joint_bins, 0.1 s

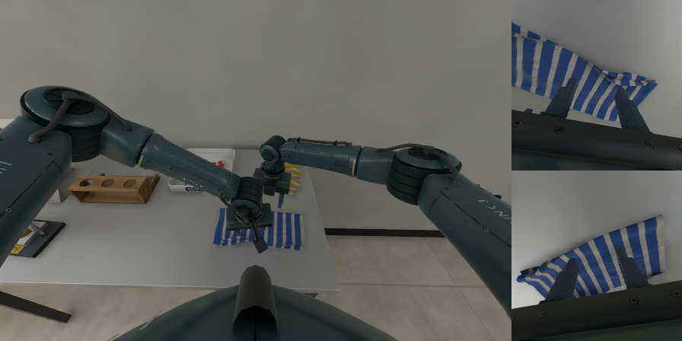R joints 77 13 -97 68 84 -78 -109, 511 -49 68, -6 0 -100, -25 -97 1, 55. L joints 95 10 -124 103 -104 57 -76, 405 16 70, 18 0 -98, -10 100 -2, 56. Torso joints 499. Base. Head 0 43. Camera 112 0 583, 73 0 -68, 0 -100 0

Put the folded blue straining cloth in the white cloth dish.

127 124 128 123 128 128 119 128 127 123 128 123 129 128 121 129 128 128 128 128 128 128
